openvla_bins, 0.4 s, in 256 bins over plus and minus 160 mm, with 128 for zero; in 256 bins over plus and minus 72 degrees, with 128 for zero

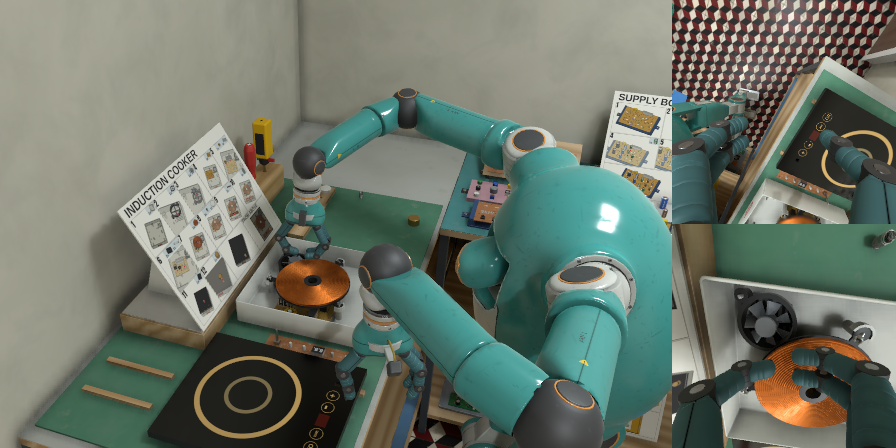R -79 74 1518, -9 88 46, 99 14 -7, 15, tips 0 -17 130, 12 15 130, -12 15 130. L 70 258 1020, 1 83 55, -99 7 -9, 78, tips 0 48 146, 12 -47 147, -12 -47 147. Base. Camera 976, 1 -83 -55

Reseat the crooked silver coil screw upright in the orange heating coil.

181 132 128 121 164 148 30 128 128 128 128 128 128 128 128 128 128 128 128 128 128 128 158 128 128 128 128 128 128 128 128 128 128 128 128
